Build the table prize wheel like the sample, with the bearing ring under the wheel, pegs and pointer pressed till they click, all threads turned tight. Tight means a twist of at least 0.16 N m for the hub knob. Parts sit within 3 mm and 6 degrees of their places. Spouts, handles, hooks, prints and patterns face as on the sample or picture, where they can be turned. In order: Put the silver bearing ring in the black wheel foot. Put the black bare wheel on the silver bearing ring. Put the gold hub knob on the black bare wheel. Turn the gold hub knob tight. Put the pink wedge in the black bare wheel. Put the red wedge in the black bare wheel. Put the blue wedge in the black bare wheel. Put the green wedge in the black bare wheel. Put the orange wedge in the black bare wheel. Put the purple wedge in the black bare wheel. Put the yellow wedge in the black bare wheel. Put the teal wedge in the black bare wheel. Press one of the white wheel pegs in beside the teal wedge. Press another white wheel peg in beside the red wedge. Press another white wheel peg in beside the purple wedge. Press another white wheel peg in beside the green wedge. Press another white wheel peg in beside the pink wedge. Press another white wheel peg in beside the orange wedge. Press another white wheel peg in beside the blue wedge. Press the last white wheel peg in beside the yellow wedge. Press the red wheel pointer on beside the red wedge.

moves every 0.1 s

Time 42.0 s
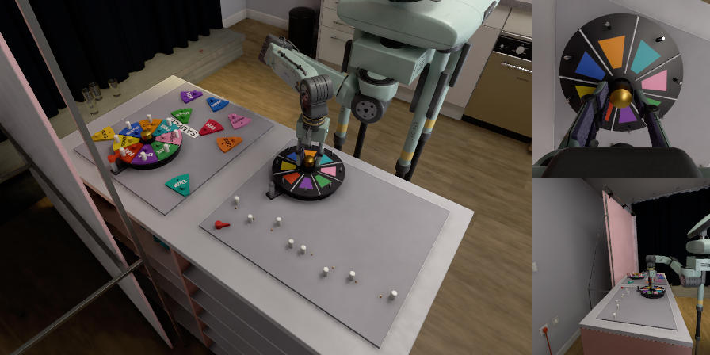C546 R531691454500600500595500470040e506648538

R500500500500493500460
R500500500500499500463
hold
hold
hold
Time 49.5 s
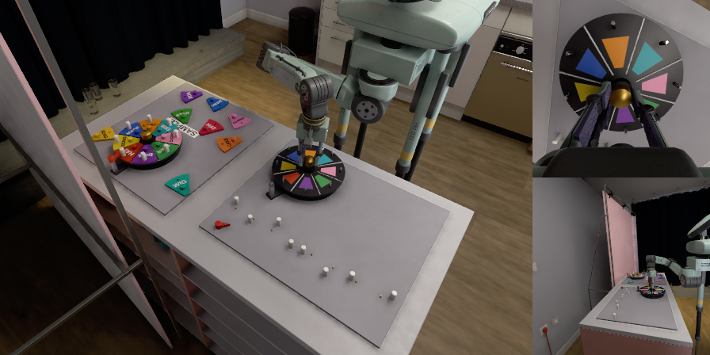C546 R531691454500600500596500474032e503653537

R500500500500512500500e504490504
R500500500500525500500
R500500500500540500500e512475509
R500500500500550500500e516469510
R500500500500554500500
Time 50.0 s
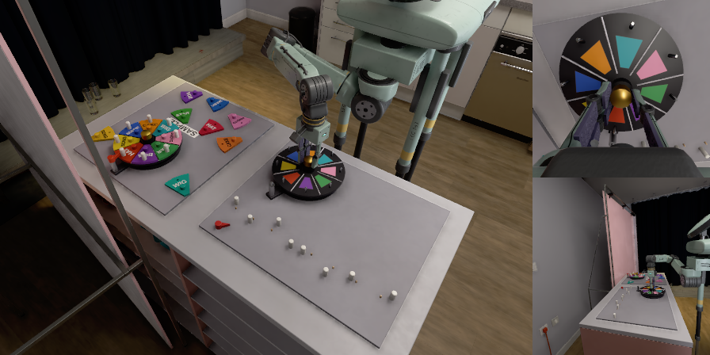C546 R531692454500600500562500422032e508644540

R500500500500556500500e509484505
R500500500500556500500e501499501
R500500500500555500500e501499501
R500500500500556500500e502497501
R500500500500556500500e500500500
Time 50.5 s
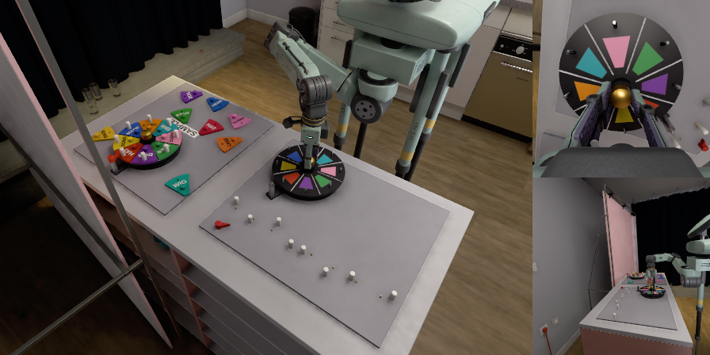C546 R531692454500600500466500406032e511639541

R500500500500556500500e498503499
R500500500500555500500e499501500
R500500500500555500500e500500500
R501500500500557500500e498503500
R501500500500556500500e501498501
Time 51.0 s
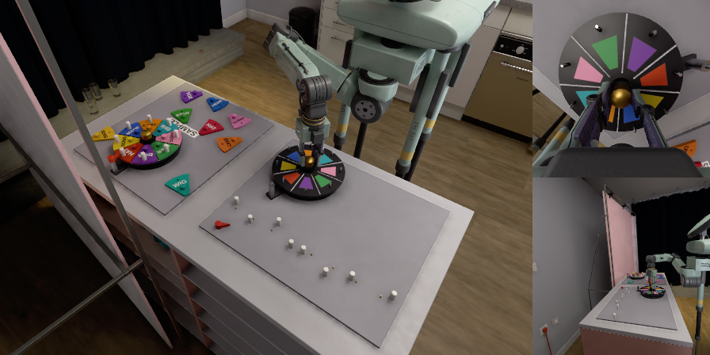C546 R531692454500600500402500479032e510640541

R501500500500555500500e502496501
R500500500500556500500e500500500
R500500500500555500500e498503499
R500500500500556500500e499502499
R501500500500556500500e500500500
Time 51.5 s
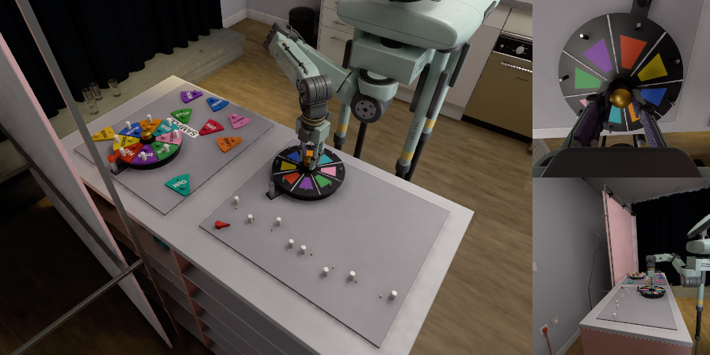C546 R531692454500600500431500573032e510640541

R500500500500555500500e499502499
R500500500500555500500e501498500
R500500500500556500500e502496501
R500500500500554500500e500500500
R500500500500545500500e501498500
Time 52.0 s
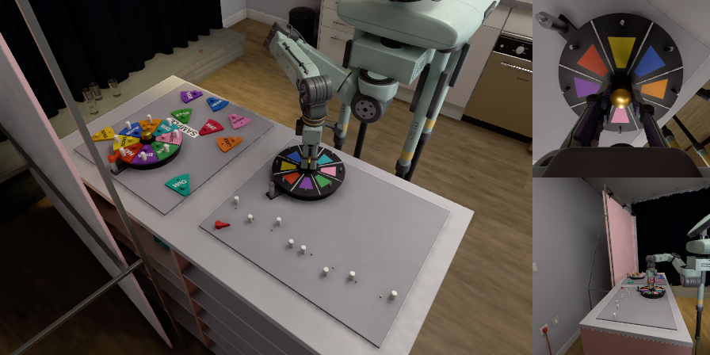C546 R531692454500600500522500598032e510639541

R500500500500534500500e501498500
R500500500500520500500
hold
hold
hold
R500500500500500500511
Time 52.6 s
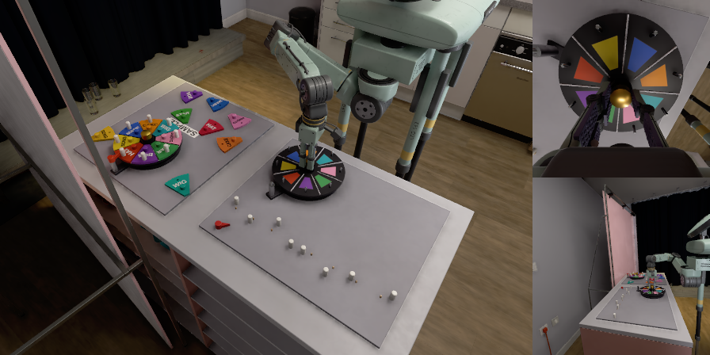C546 R531692454500600500545500589032e511638542

hold
hold
hold
hold
hold
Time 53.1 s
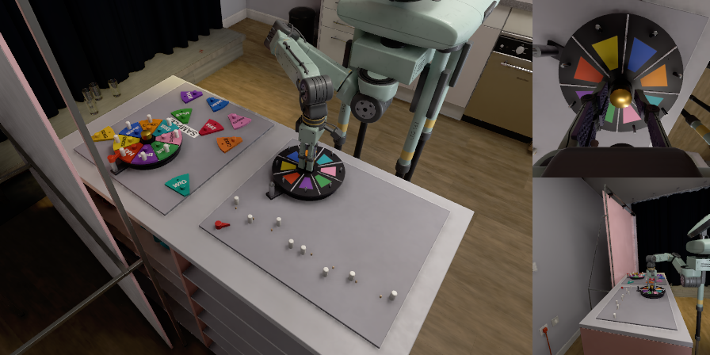C546 R531692454500600500545500589043e511638542

R500500500500493500500
R500500500500481500500
R500500500500467500500
R500500500500455500500
R500501500500447500500e490520493
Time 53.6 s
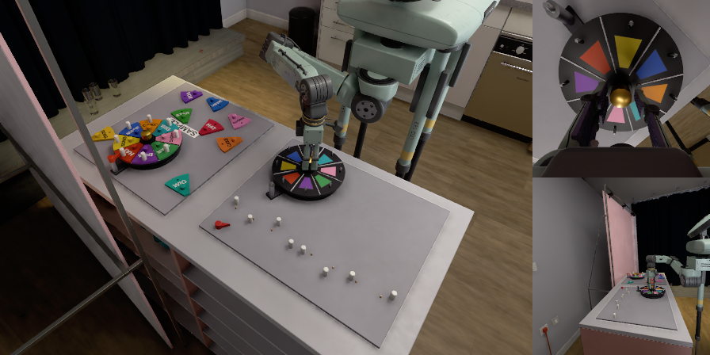C546 R531692454500600500492500600043e506647539

R500501499500445500500e495510495
R500500500500445500500e499502498
R500499500500444500500e501497500
R500500500500444500500e499501499
R500500500500445500500e499502499
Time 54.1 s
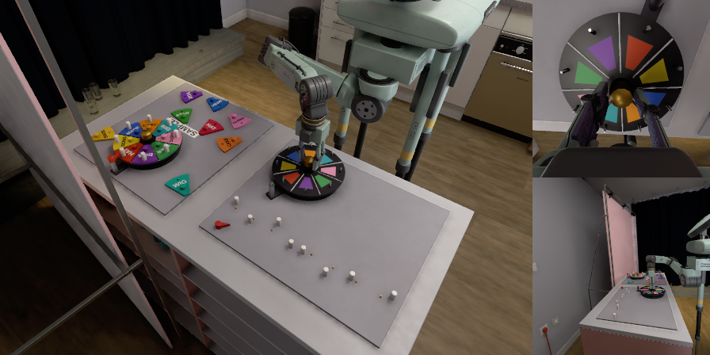C546 R531692454500600500411500546043e505649538

R500500500500445500500e501498500
R500500500500445501500e502495501
R500500500500445500500e500499500
R500500500500445500500e500500500
R500500500500444500500e500500500
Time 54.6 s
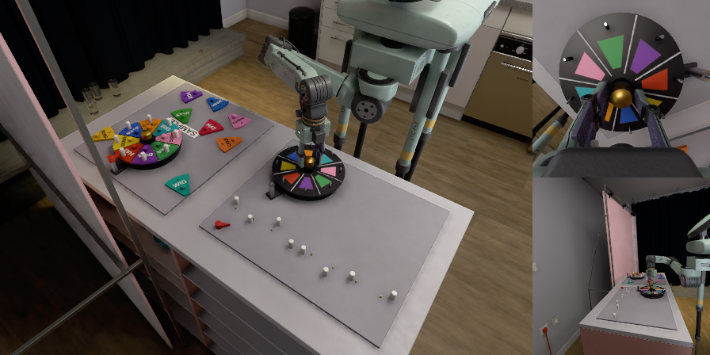C546 R531692454500600500413500450043e505649538

R500500500500444500500e499502500
R500500500500444500500e500500500
R500500500500444500500e500500501
R500500500500445500500e499502500
R500500500500444500500e499501500
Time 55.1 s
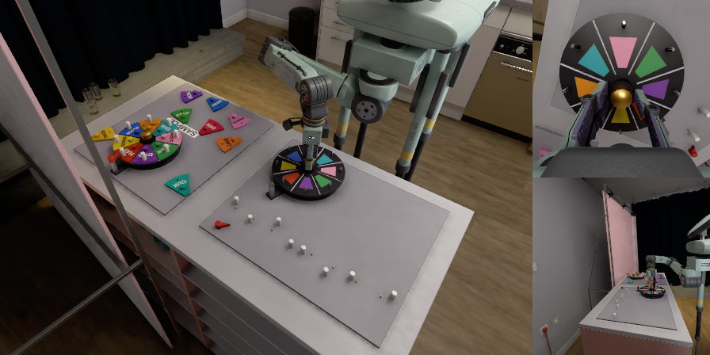C546 R531692454500600500496500400043e505649538

R500500500500444500500e500499501
R500500500500444500500e501498501
R500500500500445500500e501498501
R500500500500443500500e500500500
R500500500500449500500e499502500
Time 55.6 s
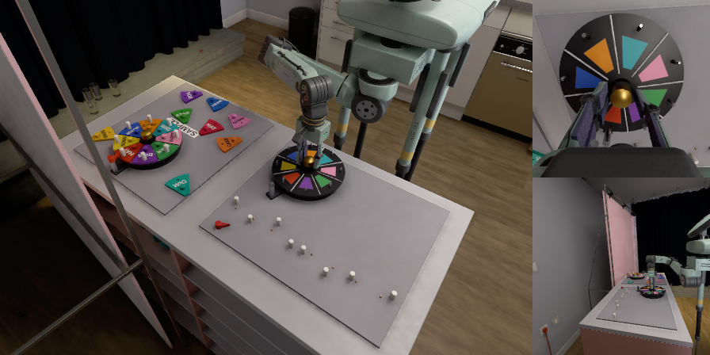C546 R531692454500600500583500444043e505649538

R500500500500459500500e497507498
R500500500500473500460
R500500500500488500460
R500500500500497500460
R500500500500500500462
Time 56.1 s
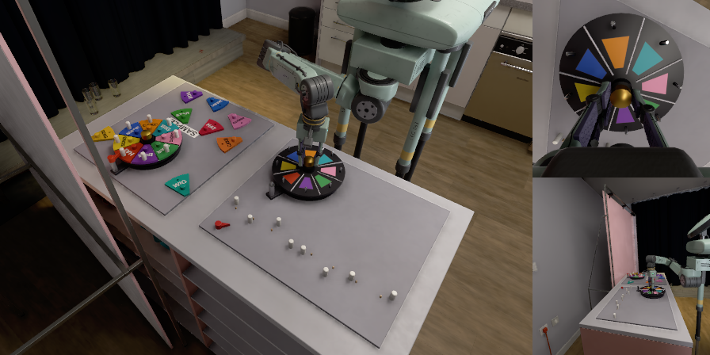C546 R531692454500600500596500474032e504652537

hold
hold
hold
hold
R500500500500507499500
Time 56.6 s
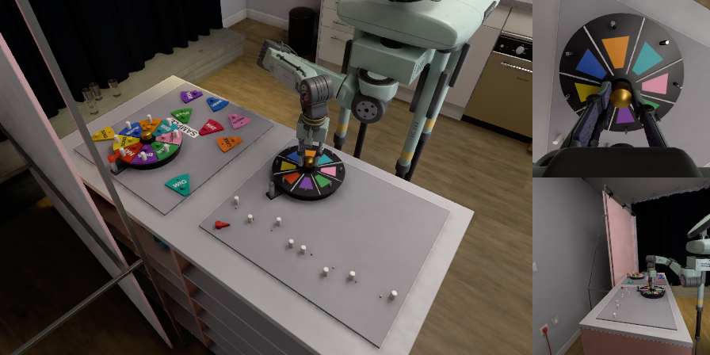C546 R531692454500600500596500473032e504652537

R500500500500519499500e505490505
R500500500500533500500e510479508
R500500500500545500500e514472509
R500500500500553500500
R500500500500555500500e509484505
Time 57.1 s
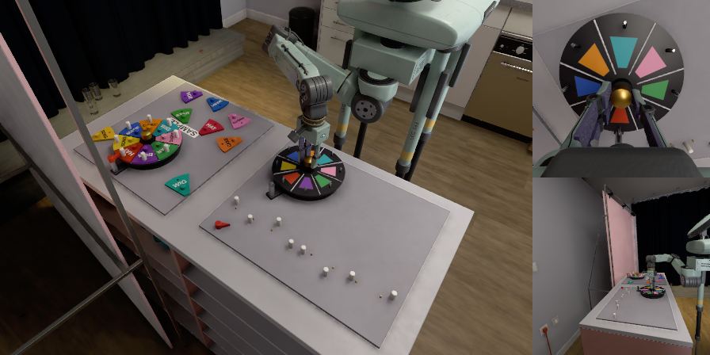C546 R531692454500600500553500415032e509641541

R500500500500556500500e504493503
R500500500500555500500e502497502
R500500500500557500500e500500501
R500500500500557500500e498504500
R500500500500555500500e499502500
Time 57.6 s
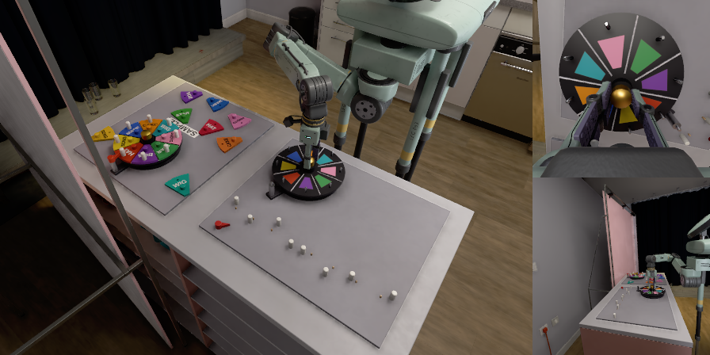C546 R531692454500600500456500410032e510640541

R500500500500556500500e501498501
R500500500500555500500e501498501
R500500500500557500500e501499501
R500500500500555500500e501499501
R500500500500555500500e500501500
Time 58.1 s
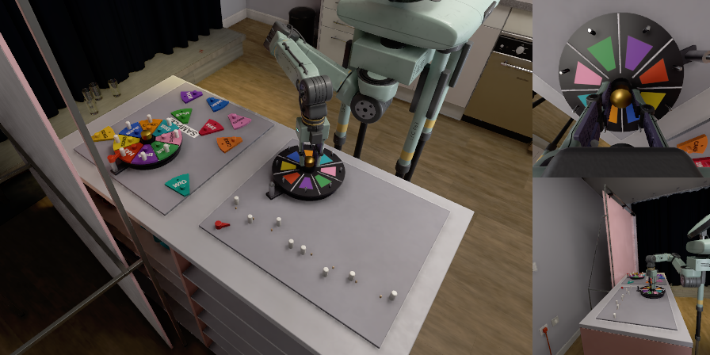C546 R531692454500600500401500489032e511639541

R500500500500555500500e498504499
R500500500500557500500e498503499
R500500500500556500500e501498500
R500500500500556500500e501498500
R500500500500555500500e501499500
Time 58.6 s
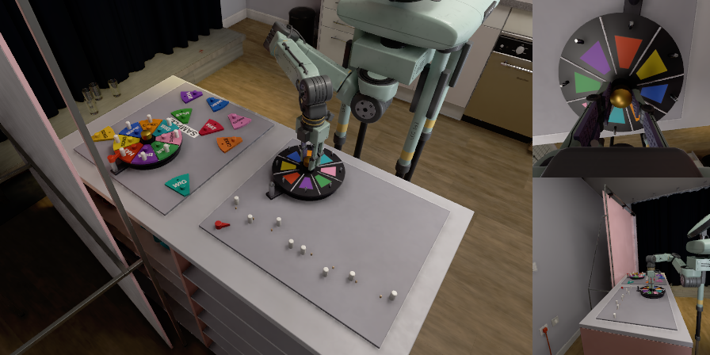C546 R531692454500600500439500579032e510639541

R500500500500556500500e500500500
R500500500500556500500e499502499
R500500500500556500500e498503498
R500500500500551500500e501498500
R500500500500540500500e500500499
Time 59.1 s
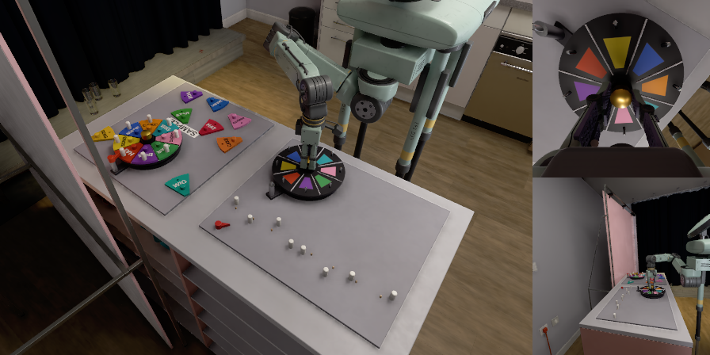C546 R531692454500600500529500596032e510640541

R500500500500526500500e497505498
R500500500500513500500
hold
hold
R500500500500499500511
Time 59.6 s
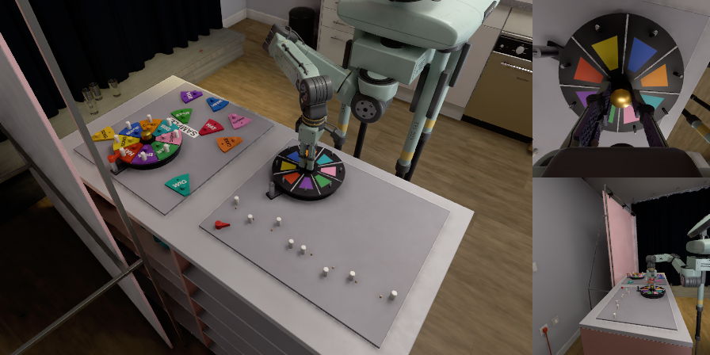C546 R531692454500600500545500589032e510641541

hold
hold
hold
R500500500500498500500
R500500500500488500500
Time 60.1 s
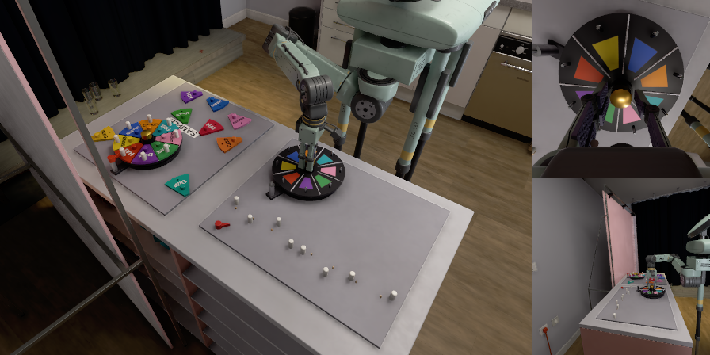C546 R531692454500600500542500591043e510641541

R500500500500475500500
R500500500500460500500
R500501500501450500500e490519493
R500501499501445500500e495508496
R500500500500445500500e500500499
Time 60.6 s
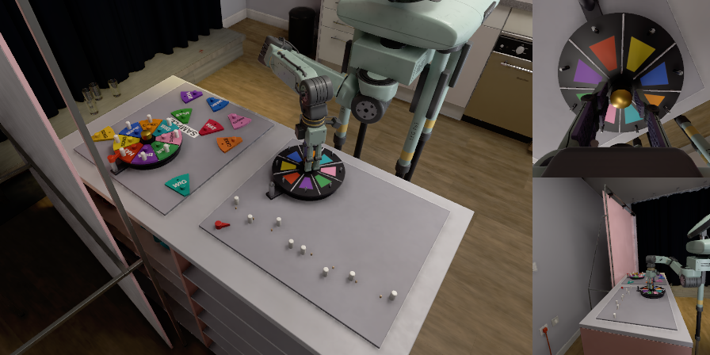C546 R531692454500600500464500593043e505649538

R500499500500443500500e500499500
R500500500500443500500e500500500
R500500500500445500500e500500500
R500500500500444500500e500500500
R500500500500444500500e499501500
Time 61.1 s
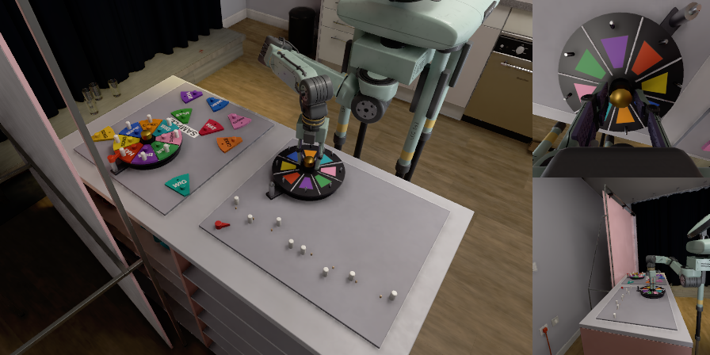C546 R531692454500600500402500519043e505649538

R500501500500444500500e500500500
R500500500500443500500e502496501
R500500500500443500500e500500500
R500500500500443500500e499502499
R500500500500444500500e501498501
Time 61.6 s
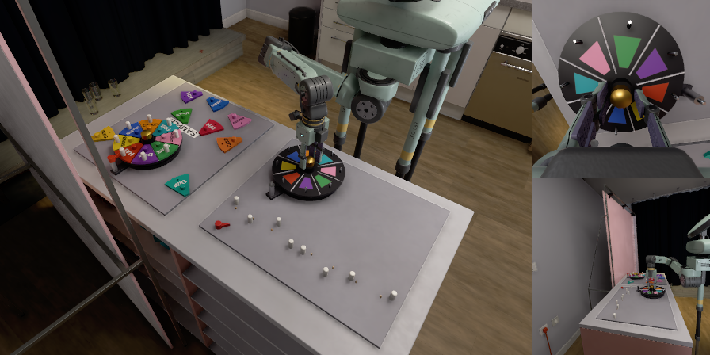C546 R531692454500600500434500425043e505650538

R500500500500444500500e499502500
R500500500500445500500e499502499
R500500500500444500500e501498501
R501500500500444500500e502495502
R501499500500444500500e499501500
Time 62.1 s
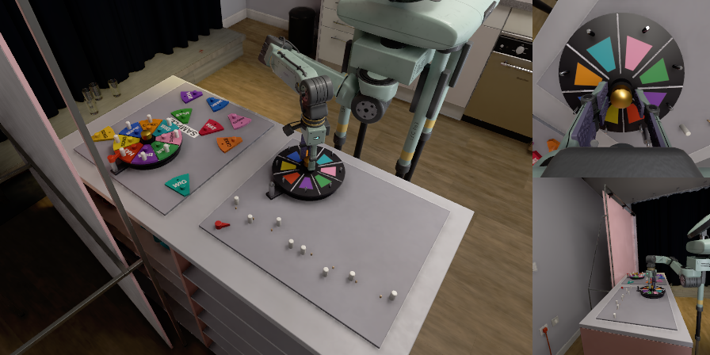C546 R531692454500600500528500404043e505649538

R500500500500443500500e499502500
R499500500500443500500e501499501
R500500500500446500500e499502500
R500500500500455500500e497506498
R500500500500465500460e500499501
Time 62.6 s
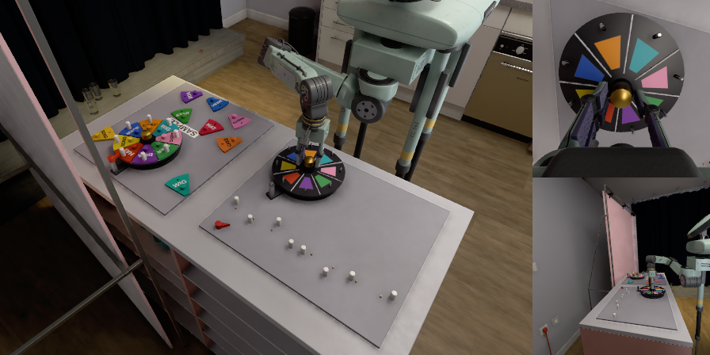C546 R531692454500600500593500464043e505650538

R500500500500481500460e503494503
R500500500500493500460
R500500500500499500464
hold
hold
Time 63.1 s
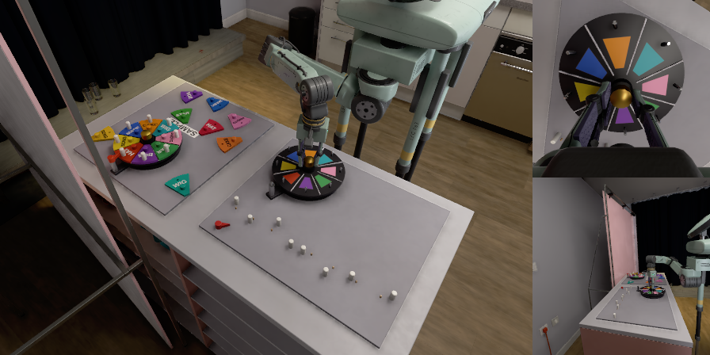C546 R531692454500600500597500476032e505649538

hold
hold
R500500500500502500500
R500500500500513500500
R500500500500526500500e508484505
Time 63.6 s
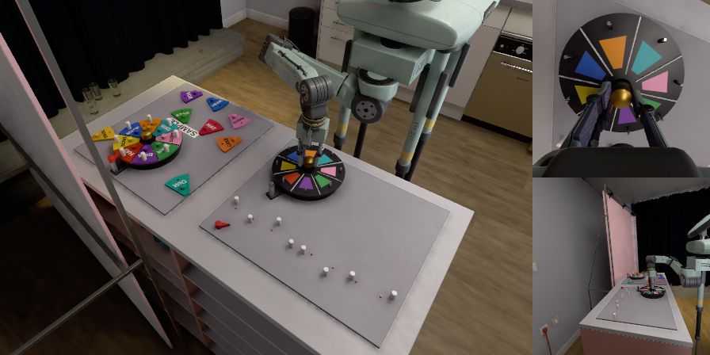C546 R531692454500600500593500464032e506648539

R500500500500540500500e513475508
R500500500500550500500
R500500500500554500500e508485504
R500500500500556500500e501498501
R500500500500556500500e498504500
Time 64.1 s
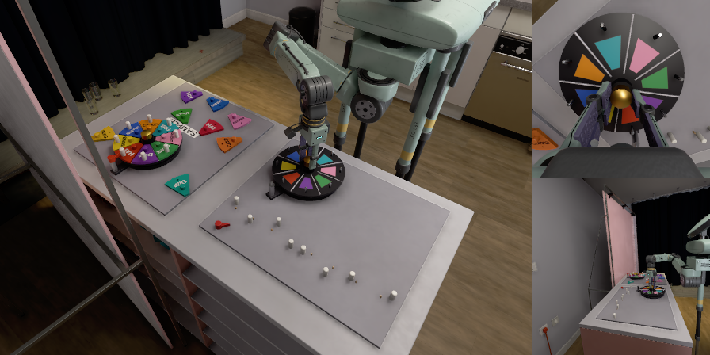C546 R531692454500600500527500404032e510639541

R500500500500555500500e499502500
R500500500500556500500e500500501
R500500500500556500500e498503500
R500500500500556500500e501499501
R500500500500556500500e502497502
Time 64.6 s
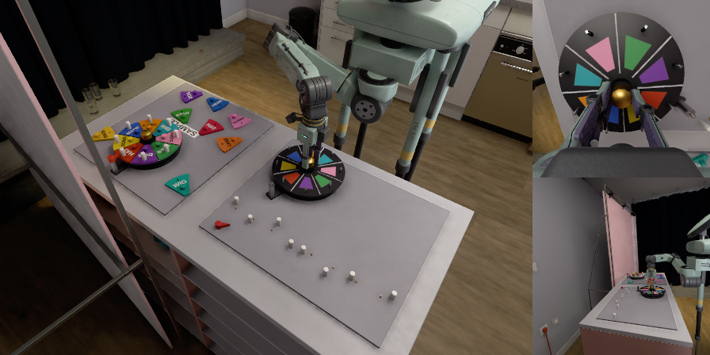C546 R531692454500600500433500425032e510640541

R500500500500557500500e500500501
R500500500500556500500e498504500
R500500500500556500500e499502500
R500500500500556500500e500500500
R500500500500556500500e501498501
